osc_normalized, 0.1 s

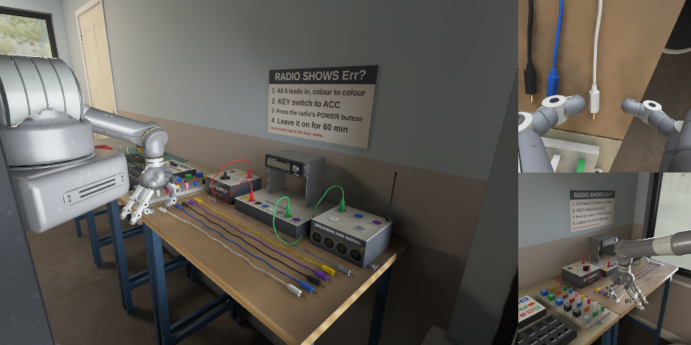R 523 165 875, 0 0 -100, -96 28 0, 47, tips 0 -38 159, 30 125 157, 0 33 160, -30 125 157. Base. Camera -263 -507 1323, 90 32 -29, 34 -94 1

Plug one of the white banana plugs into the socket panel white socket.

[0.009, -0.001, -0.010, 0.000, 0.000, 0.000, 0.46, 0.000, 0.008, -0.002, 0.000, 0.000, 0.000, 0.000, -0.011, 0.000, 0.000, 0.000, 0.000, 0.000, 0.000, 0.000]
